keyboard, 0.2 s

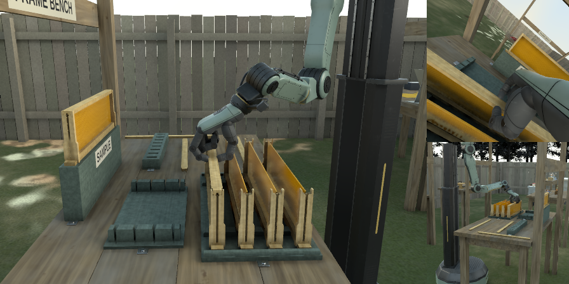R -2 312 965, -5 100 -1, -100 -5 -3, 9, tips 23 36 128, 24 74 130, 8 54 76, -14 51 68. Base. Camera 440, 0 26 97, 100 0 0

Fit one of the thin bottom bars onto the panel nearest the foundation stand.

> r2 x1 thumb -2 -19 8 index -2 17 10
